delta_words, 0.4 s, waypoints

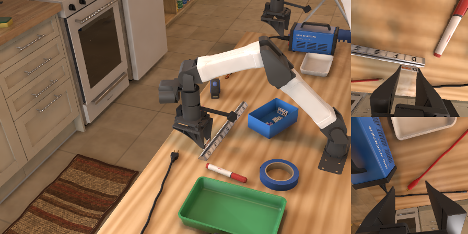R 423 753 1688, -2 100 1, -44 0 -90, 75. L 39 829 1039, 1 100 2, -51 2 -86, 39. Camera 873, -4 57 82, 100 7 0

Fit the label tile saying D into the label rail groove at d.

R right 0 L left 1 down 2 near 2 tipaway 0 close 1
